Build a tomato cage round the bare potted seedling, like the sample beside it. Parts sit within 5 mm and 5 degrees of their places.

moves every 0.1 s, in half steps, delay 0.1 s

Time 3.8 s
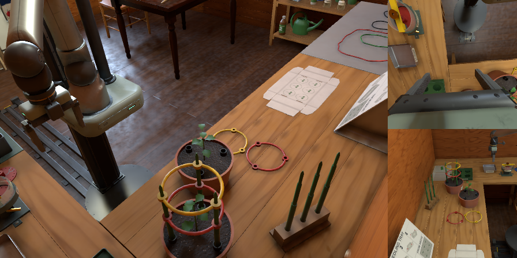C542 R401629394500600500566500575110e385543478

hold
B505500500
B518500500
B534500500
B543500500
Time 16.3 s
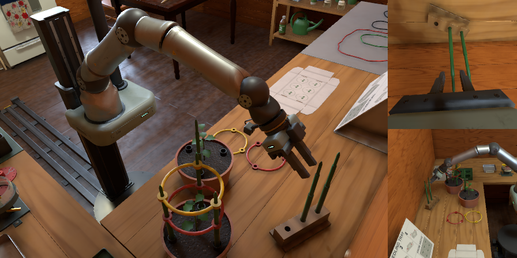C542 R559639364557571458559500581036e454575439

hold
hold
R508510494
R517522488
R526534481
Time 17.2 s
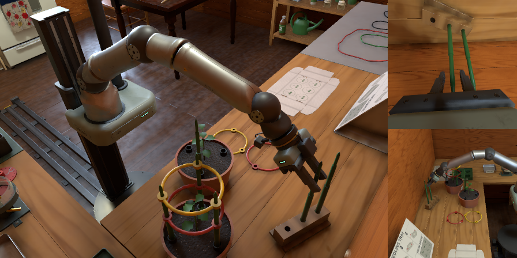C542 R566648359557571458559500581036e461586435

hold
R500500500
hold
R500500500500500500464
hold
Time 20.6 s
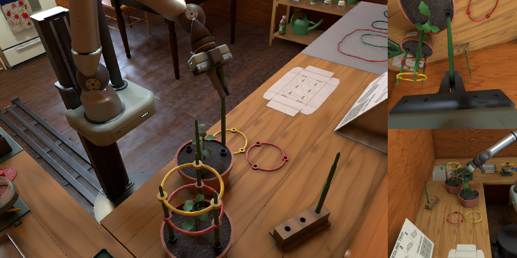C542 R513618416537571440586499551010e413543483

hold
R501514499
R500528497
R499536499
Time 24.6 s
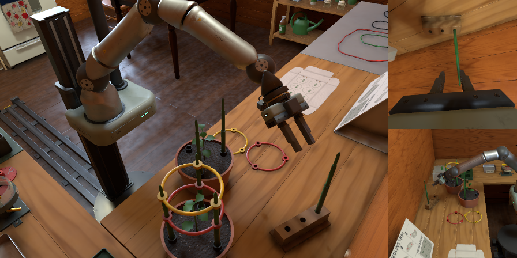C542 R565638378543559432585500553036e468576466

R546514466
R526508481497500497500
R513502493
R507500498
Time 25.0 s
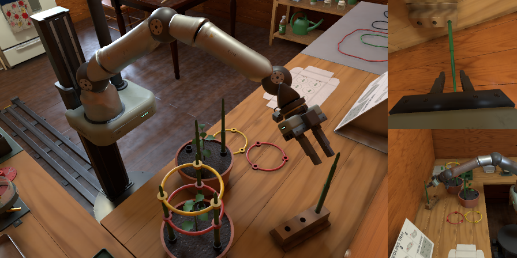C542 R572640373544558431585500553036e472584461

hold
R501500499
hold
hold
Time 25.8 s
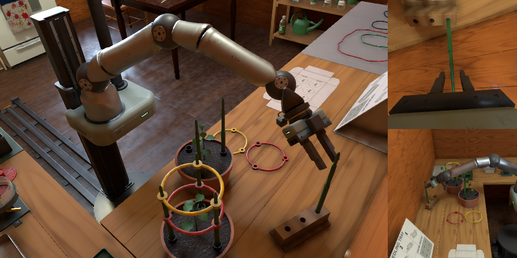C542 R575643368544557431585500553036e475590456

R516524471
R511516483
R504506493
hold
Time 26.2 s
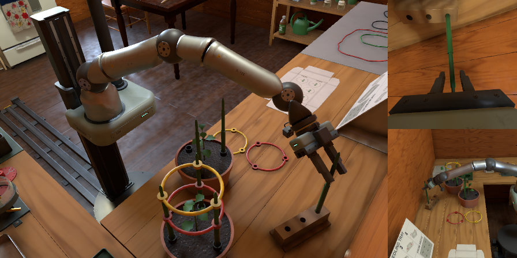C542 R577647364544557431585499553036e476596452

hold
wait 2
R500500500499500501464
hold
hold
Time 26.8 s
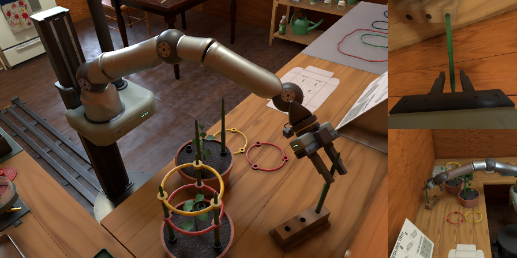C542 R577647364543557430585500553016e477596452

hold
R500492500
R500478500
R500452500
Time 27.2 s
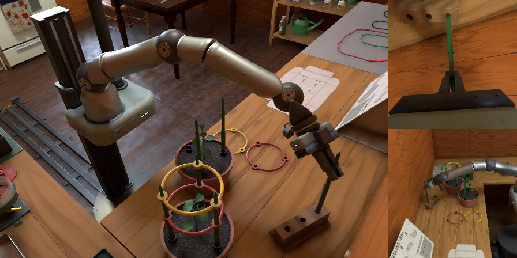C542 R577646364543557430585500553010e476596452

R501424501
R495412506
R485418516500502500500
R471434533500506500500
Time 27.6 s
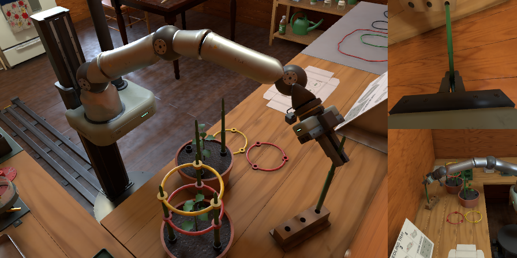C542 R576630365543557430585500553010e473589452

R455456551500510500500
R442474564500512500500
R434486573500516500500
R427492577500516500500
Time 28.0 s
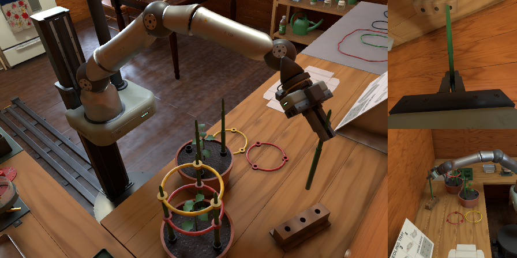C542 R566621377538557427589500546010e465573468

R426496579501516501500e457442575
R426496579501518501500e455450568
R427496580500518500500e454458566
R429494581500516500500
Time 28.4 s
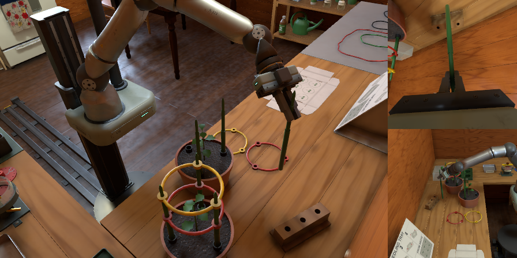C542 R550620394529557423594500535010e455561484

R427494580501516501500
R426494579500518503500
R424494574499518501500
R421494569500516500500
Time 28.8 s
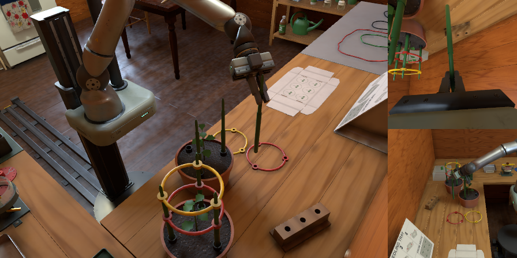C542 R533619411520557420597500524010e442553494

R415492561500516500500
R408492554500516500500
R404490547501516501500
R402490537500518503500
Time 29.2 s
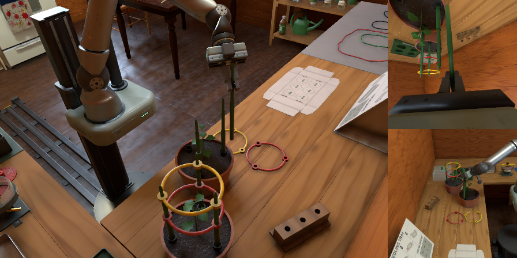C542 R513617424511557419599499513010e425546494

R400492530499518501500
R404496511500518500500
R409500480500516500500
R428504463500514500500
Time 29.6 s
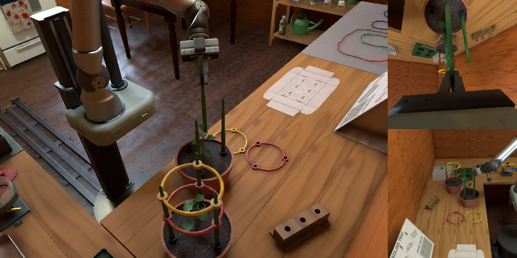C542 R492616428501557418600500500010e410542486

R449504463500512500500
R472502474
R487502485499504501500
R494500495
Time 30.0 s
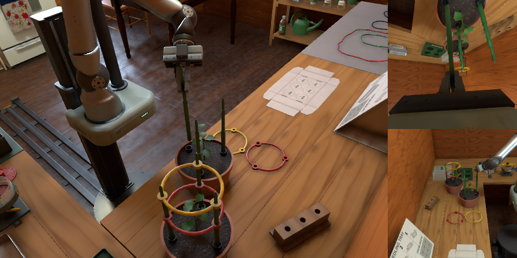C542 R482617421495557418600500494010e406541483

R500500500
hold
hold
R500512500
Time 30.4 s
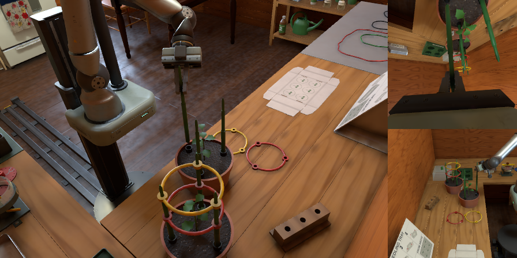C542 R482617421494557418600500493010e406541483

R500526500
R501536499
R501542499
R500550500
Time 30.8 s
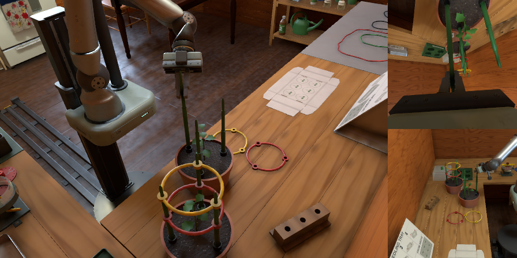C542 R482623420494557418600500493010e411542486

R501558501
R500562500
R499560501e546514530
R499546501e536512526
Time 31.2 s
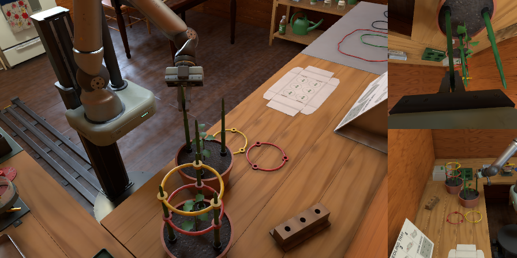C542 R482636420494557418600500493010e421545492

R501528501
R499512499
hold
R500502500
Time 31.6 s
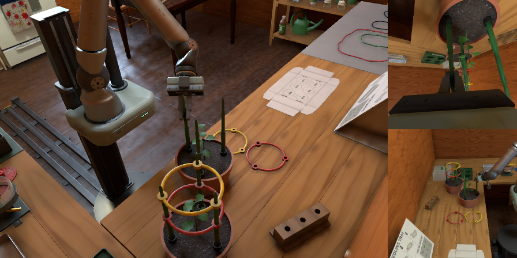C542 R482641420494557418600500493010e424546494

hold
R500500500
hold
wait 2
R500500500500500500516
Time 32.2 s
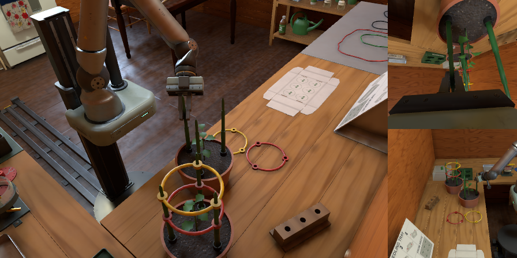C542 R482641420494557418600500493010e424546494

hold
hold
hold
hold
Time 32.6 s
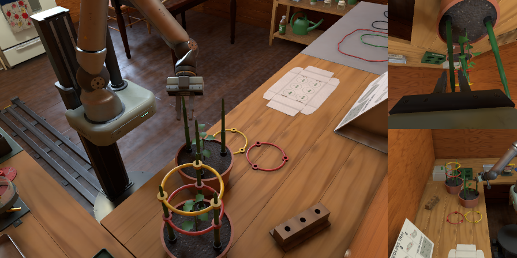C542 R482641420494557418600500493026e424546494

R500490511
R502478527501500501500
R507464548503498500500
R513456562504496501500
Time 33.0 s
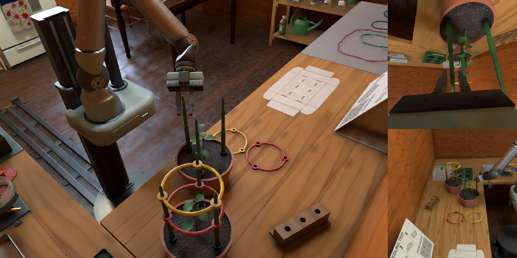C542 R483636426495558418600500494026e419544492

R534486557511490505500
R561528538520482508500
R577552523526478511500
R581558513526478511500
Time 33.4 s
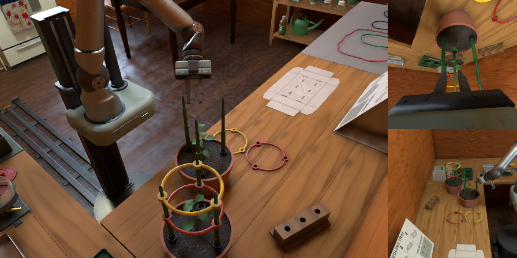C542 R494639436500568427600506506026e423545494

R581558510527478509500
R581560510527476509500
R579558509526476508500
R582558512527476509500
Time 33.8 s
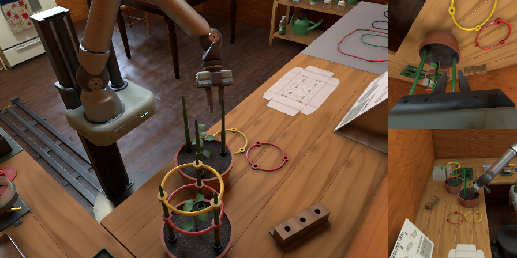C542 R512653438506581442596511525026e439552495

R581558510527478509500
R579558509527478509500
R580558512527476509500
R577558512527476509500
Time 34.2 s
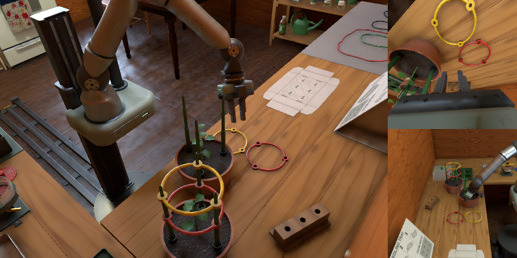C542 R530665441507592461590511543026e454561487

R577558512526478508500
R577556512526478508500
R578556513527476509500
R577556512527476509500
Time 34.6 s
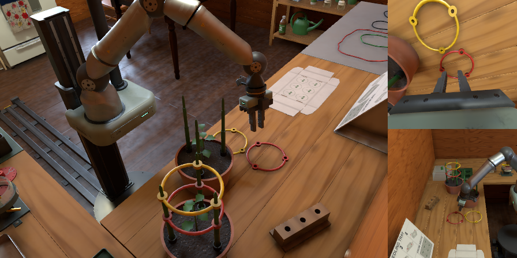C542 R547678444505598481580507560026e468575474

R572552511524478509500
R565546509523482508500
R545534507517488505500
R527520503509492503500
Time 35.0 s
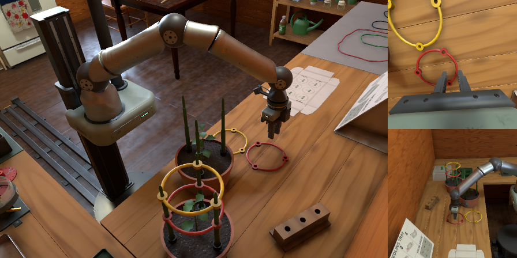C542 R561688446500600498571501571026e479594465

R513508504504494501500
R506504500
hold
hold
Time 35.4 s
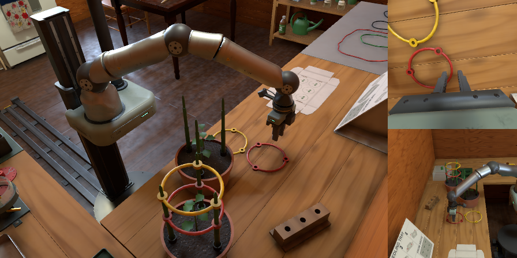C542 R563689447500600500569500573026e481597464

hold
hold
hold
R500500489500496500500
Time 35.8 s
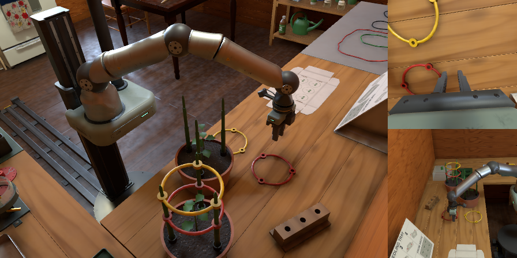C542 R563689447500600500569500573026e481597464

R499500475500492500500
R500498456500486500500
R501496446500480500500
R500498453500484500500
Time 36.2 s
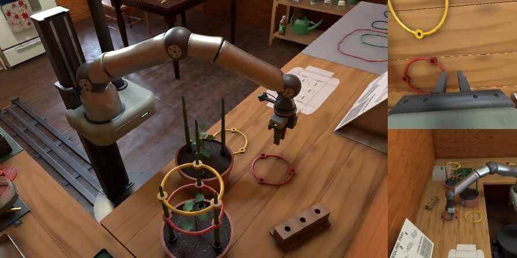C542 R563689438500600500561500579026e480599459

R501498473500490500500
R501500487
hold
hold
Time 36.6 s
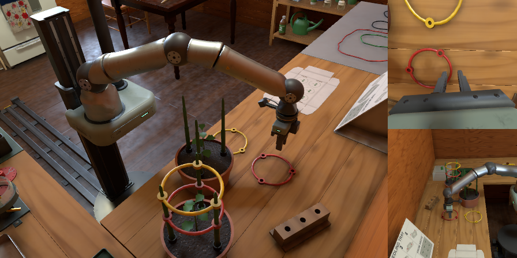C542 R563689434500600500557500582026e480601457

R500498500
hold
hold
R501508499
R501520499
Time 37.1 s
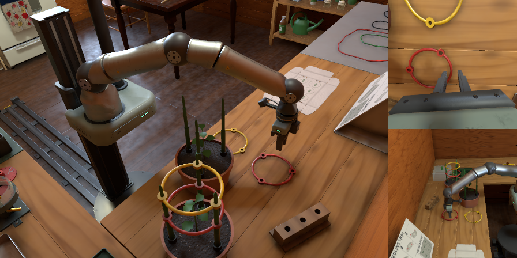C542 R563689434500600500557500582026e480601457

R500534497
R500542497
R500542497
R503534497
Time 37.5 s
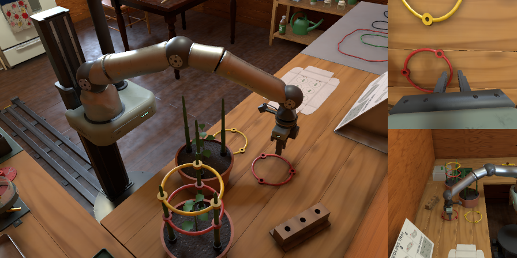C542 R563696433499600500557500582026e482606456

R501524499
R501516499
hold
R499502499
